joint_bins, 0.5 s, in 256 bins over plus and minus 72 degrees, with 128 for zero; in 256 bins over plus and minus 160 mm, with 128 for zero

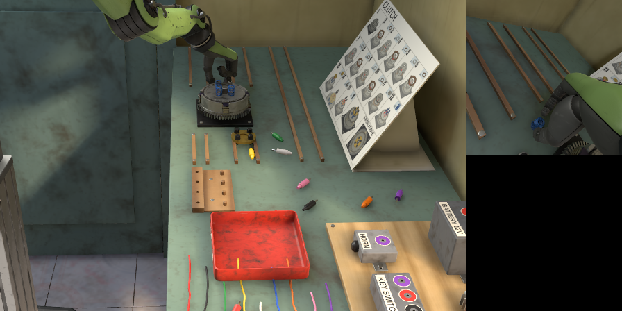R joints 13 30 57 -48 53, 485 -504 30, -1 0 -100, 58 -81 0, 12, tips 15 27 124, 15 66 125, 7 43 74, -10 40 66. Torso joints 918. Base. Camera -1152 -597 814, 85 3 -53, 5 -100 3

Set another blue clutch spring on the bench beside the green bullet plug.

127 133 151 80 153 31 128 128 128 128 128 128 128 128 128 128 128 128 128 128 128 128
